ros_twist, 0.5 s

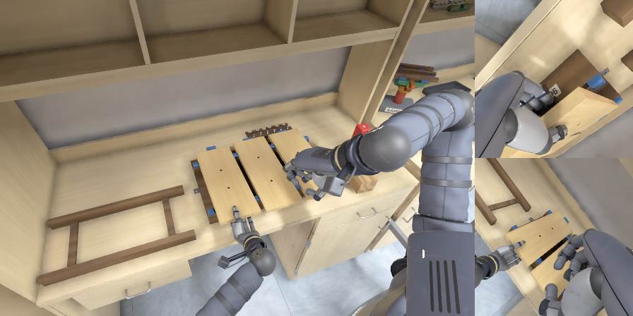R 361 -81 1135, 0 0 -100, 100 0 0, 10, tips 18 29 106, 18 65 108, 6 43 74, -10 40 66, -22 39 59. L 559 -56 844, 87 -46 19, -20 3 98, 11, tips 16 -35 124, 22 -61 124, 3 -60 126, -12 -59 121, -28 -57 108. Base. Camera 194 279 1624, 50 -47 -72, -68 -73 1

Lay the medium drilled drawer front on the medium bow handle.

right_twist: {linear: {x: 0.000, y: 0.000, z: 0.000}, angular: {x: 0.00, y: 0.00, z: 0.00}}
right_gripper: {position: 0.010}
right_thumb: {thumb_x: 0.000, thumb_y: 0.000, thumb_z: 0.000}
right_index: {index_x: 0.000, index_y: 0.000, index_z: 0.000}
right_middle: {middle_x: 0.000, middle_y: 0.000, middle_z: 0.000}
right_ring: {ring_x: 0.000, ring_y: 0.000, ring_z: 0.000}
right_little: {little_x: 0.000, little_y: 0.000, little_z: 0.000}
left_twist: {linear: {x: 0.012, y: -0.004, z: -0.033}, angular: {x: 0.13, y: 0.25, z: 0.01}}
left_gripper: {position: 0.000}
left_thumb: {thumb_x: -0.001, thumb_y: 0.002, thumb_z: 0.002}
left_index: {index_x: 0.000, index_y: 0.000, index_z: 0.000}
left_middle: {middle_x: 0.000, middle_y: 0.000, middle_z: 0.000}
left_ring: {ring_x: -0.001, ring_y: 0.002, ring_z: -0.001}
left_little: {little_x: 0.000, little_y: 0.000, little_z: 0.000}
cmd_vel: {linear: {x: 0.000, y: 0.000}, angular: {z: 0.000}}
